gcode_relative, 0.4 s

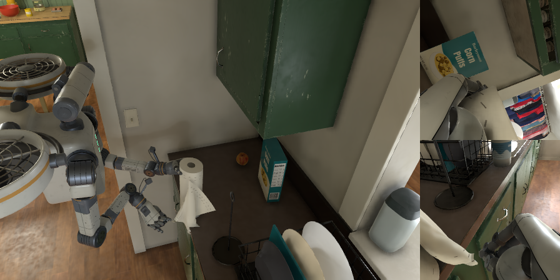R 329 -98 973, 65 7 -76, 10 -99 -1, 0, tips 16 49 119, 22 52 126, 5 39 121, -12 46 122, -28 88 110. L 467 -10 1177, 37 -87 32, -93 -37 5, 90, tips 14 8 123, 20 -100 126, 4 -95 126, -12 -95 122, -29 -106 101. Camera 249 -1013 2107, 23 76 -60, 96 -29 1

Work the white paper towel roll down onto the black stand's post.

T1 G91 G1 X14.7 Y-17.6 Z19.0 A0.1 B0.1 C0.1 S0.0
T1 M100 (thumb) -1.6 -7.6 3.5
T1 M100 (index) 1.6 7.0 3.2
T1 M100 (middle) 0.0 5.8 1.9
T1 M100 (ring) 0.0 3.0 0.0
T1 M100 (little) -0.1 1.3 -1.1
T2 G91 G1 X0.0 Y0.0 Z0.0 A0.0 B0.0 C0.0 S75.5
